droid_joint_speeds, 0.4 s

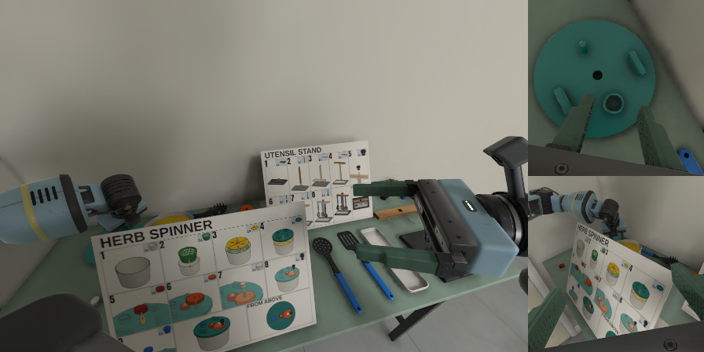R joints 74 26 -22 121 -82 75 -22, 426 -34 347, -2 96 -28, 100 3 5, 110. L joints 59 85 -46 109 -128 89 111, 407 597 76, 4 51 -86, 100 -9 0, 45. Torso joints 402. Base. Head 21 34. Camera 198 32 545, 77 30 -56, 36 -93 0

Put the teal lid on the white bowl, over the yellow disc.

[0.00, 0.00, 0.00, 0.00, 0.00, 0.00, 0.00, 0.00, -0.09, 0.02, -0.01, -0.28, 0.31, -0.37, -0.27, 0.59, 0.000, 0.000, 0.000, 0.000, 0.00, 0.00]
